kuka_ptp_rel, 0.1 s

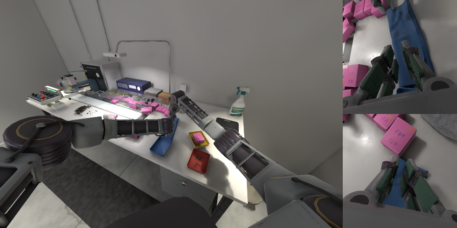R joints 57 23 -37 59 36 -74 40, 829 -280 829, 49 1 -87, -34 -92 -20, 15. L joints 94 -3 -115 75 -132 50 -114, 675 -197 833, 70 -24 -67, -52 -82 -24, 18. Torso joints 246. Camera 99 -25 1352, 78 -27 -56, -33 -95 0

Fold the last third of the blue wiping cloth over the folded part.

R: PTP_REL {A1 1.24, A2 -1.12, A3 -1.60, A4 -1.37, A5 -1.80, A6 -1.03, A7 -0.10}
L: PTP_REL {A1 -0.73, A2 2.08, A3 1.01, A4 0.41, A5 0.89, A6 -2.79, A7 0.26}
L: GRIP(13.7)
